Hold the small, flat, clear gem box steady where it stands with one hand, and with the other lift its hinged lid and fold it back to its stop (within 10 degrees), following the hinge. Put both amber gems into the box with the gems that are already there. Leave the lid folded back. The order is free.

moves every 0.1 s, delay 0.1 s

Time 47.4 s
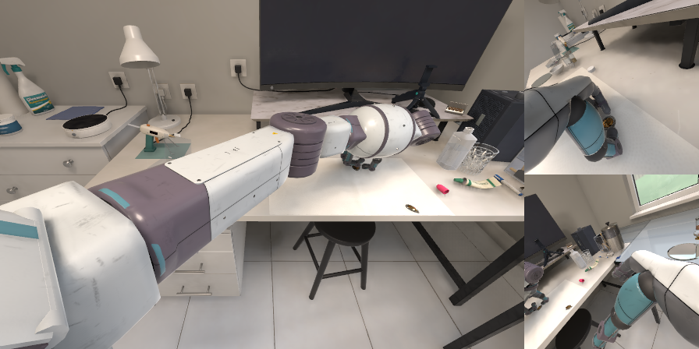C538 R633587287472557577594499535119t521486652i530629654m506630655e628556121 L592624421503599516593503464018t524468633i525415635m509446593e516557349

hold
Lt499501501
hold
hold
hold
L500500500
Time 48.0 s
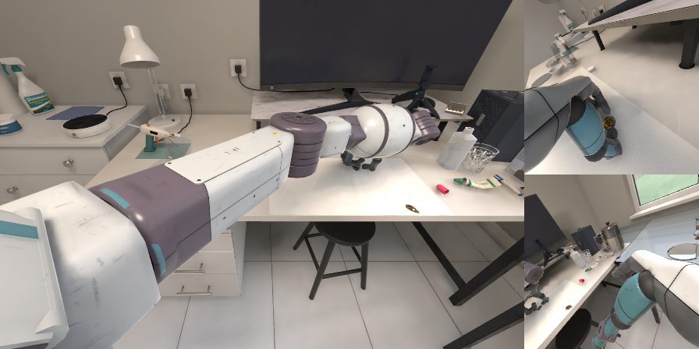C538 R633587287472557577594499535119t521486652i530629654m506630655e628556121 L592623421503599516593503464018t524469633i525415635m509446593e516557350

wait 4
L501499500
hold
hold
hold
Lt500498500i500502500
Lt500495500i500505500
Lt500491500i501508500
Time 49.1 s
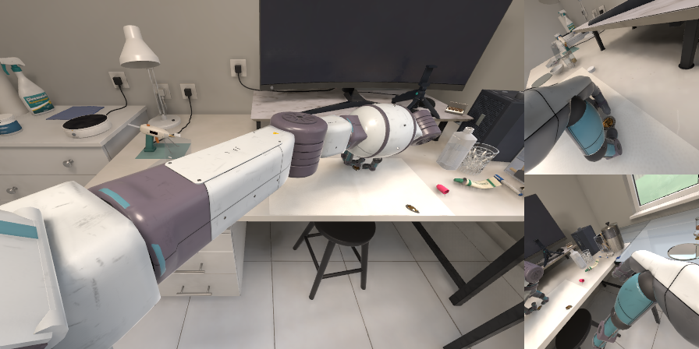C538 R633587287472557577594499535119t521486652i530629654m506630655e628556121 L592623421503599516593503464017t524468633i525416635m509446593e517556349

Lt500490500i501510500
Lt500492500i500505500
Lt501503498i501502498m500500499
Lt501499497i501506497m500501496
Lt501498497
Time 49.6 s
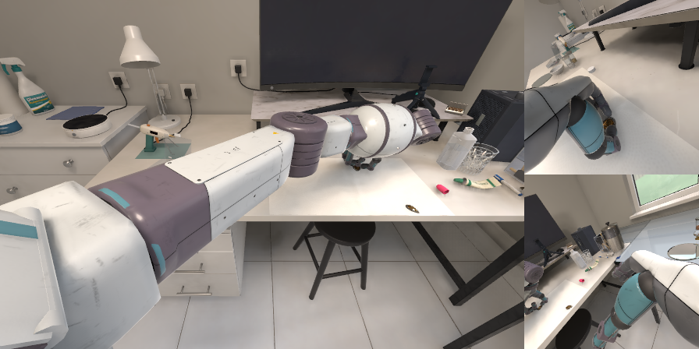C538 R633587287472557577594499535119t521486652i530629654m506630655e628556121 L592623421503599516593503464011t524465634i526421636m509446593e517556349

Lm500500496
L500500499m500500496
Lm500500496
Lm500500496
hold
